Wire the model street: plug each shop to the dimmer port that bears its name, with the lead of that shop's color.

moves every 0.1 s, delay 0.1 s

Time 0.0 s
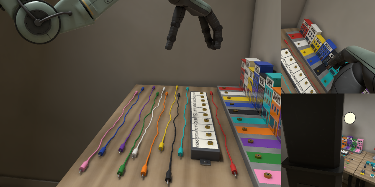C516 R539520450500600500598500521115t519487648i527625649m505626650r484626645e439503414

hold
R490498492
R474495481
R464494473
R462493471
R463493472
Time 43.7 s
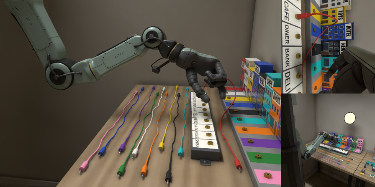C516 R557558437530570435593494536021t519527649i520581650m508553590r487549580e434547474

R500501469504494504500t500511500i501495500
R500500469504493504500t500511500i501495500
R499501469504493504500t501511497i502487496m500500499r500500499
R500500468504493503500t500500499i500499500m499500500r500499500
R500500468504494503500t499500500i500501500r500500501
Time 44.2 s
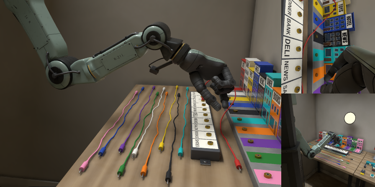C516 R557558420533576444588497548000t520543648i522568650m508553589r487549580e438544463

R500501469503494504500t500510497i501493497m500500499r500500499
R500502469503494504500t503528489i505474488m500500496r500500497
R500502468504494503500t500498501i499503501m500500501r500501500
R500503468504494503500t500497502i499505502m500500501r500501500
R500503469503494503500t500497501m500500499r500501498
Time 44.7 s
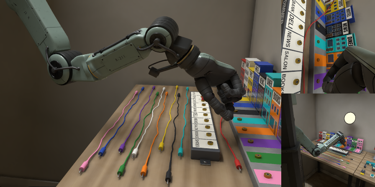C516 R556560403534582454581499559000t519548646i523562648m508553587r487548578e445537450

R499504470503495503500t501501500i500501500m500500501r500499501
R500506472502495503500t500498501i500503501r500499502
R500510477501496502500i500502501
R500514482501498501500
R500516484
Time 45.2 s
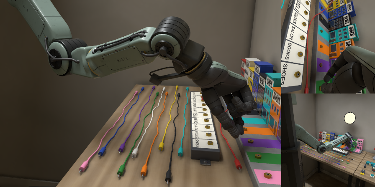C516 R556563387534586462575500566000t519544649i522569650m508553590r487548580e450527437

R500514486501499500500
R499508491
hold
R500500501
hold
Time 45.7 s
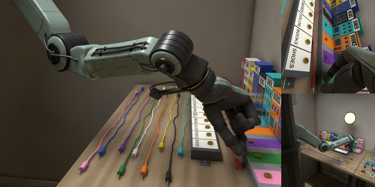C516 R556569381534587464574499568000t519543649i522569650m508553590r487548580e451523433

hold
hold
R499508500499499501500
R499515501
R500517501500499501500
